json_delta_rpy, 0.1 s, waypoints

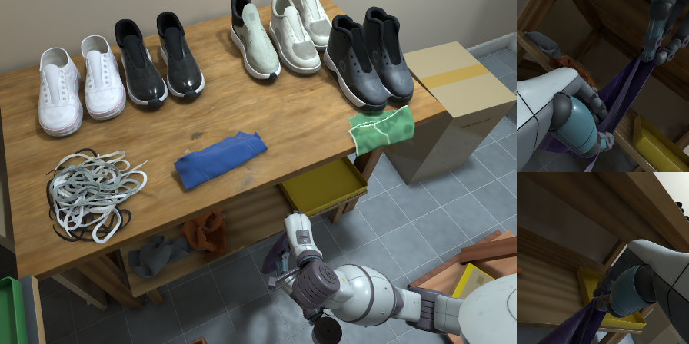R 688 57 549, 43 -17 -89, 82 -34 46, 0, tips 21 50 154, 31 65 156, 6 63 154. L 658 37 390, 81 -55 -22, -59 -78 -22, 24, tips 21 -36 153, 30 -80 154, 6 -80 154. Base. Camera 342 345 1495, 50 -25 -83, -43 -90 1

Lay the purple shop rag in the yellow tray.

{"right": {"position": {"x": -0.3, "y": 0.2, "z": -0.2}, "rotation": {"roll": 0.0, "pitch": -0.2, "yaw": 0.3}, "thumb": {"thumb_x": 2.6, "thumb_y": 17.7, "thumb_z": -6.2}, "index": {"index_x": -1.6, "index_y": -13.8, "index_z": -5.3}, "middle": {"middle_x": 0.8, "middle_y": -3.6, "middle_z": -2.3}}, "left": {"position": {"x": 3.5, "y": -3.9, "z": -2.7}, "rotation": {"roll": 0.0, "pitch": 0.1, "yaw": 0.0}, "thumb": {"thumb_x": 0.2, "thumb_y": -0.2, "thumb_z": 0.1}, "index": {"index_x": 0.0, "index_y": 0.8, "index_z": -0.1}, "middle": {"middle_x": 0.0, "middle_y": 0.5, "middle_z": -0.1}}, "base": {"forward": 0.7, "left": 0.5, "turn_left": 0.0}}
